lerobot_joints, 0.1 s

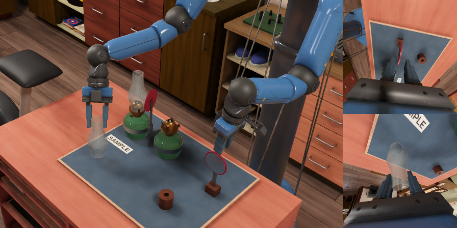R joints 8 30 57 26 -71 -62, 673 -203 945, 32 38 -87, -76 65 0, 41. L joints 0 10 102 11 -112 -81, 486 174 1004, -2 -17 -98, 100 8 -3, 27. Torso joints 829. Base. Camera 1351 814 1897, -57 -57 -60, -74 67 6
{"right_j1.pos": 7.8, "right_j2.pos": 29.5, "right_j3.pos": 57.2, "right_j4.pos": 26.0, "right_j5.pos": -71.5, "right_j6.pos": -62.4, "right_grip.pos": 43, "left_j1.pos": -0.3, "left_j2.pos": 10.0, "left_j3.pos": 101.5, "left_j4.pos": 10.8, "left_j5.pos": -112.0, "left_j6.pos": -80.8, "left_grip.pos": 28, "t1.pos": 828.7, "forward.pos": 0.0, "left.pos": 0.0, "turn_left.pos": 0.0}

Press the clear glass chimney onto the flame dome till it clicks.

{"right_j1.pos": 6.5, "right_j2.pos": 23.8, "right_j3.pos": 73.7, "right_j4.pos": 24.6, "right_j5.pos": -80.8, "right_j6.pos": -56.6, "right_grip.pos": 2, "left_j1.pos": -0.3, "left_j2.pos": 9.9, "left_j3.pos": 101.7, "left_j4.pos": 10.9, "left_j5.pos": -112.0, "left_j6.pos": -80.8, "left_grip.pos": 28, "t1.pos": 828.7, "forward.pos": 0.0, "left.pos": 0.0, "turn_left.pos": 0.0}
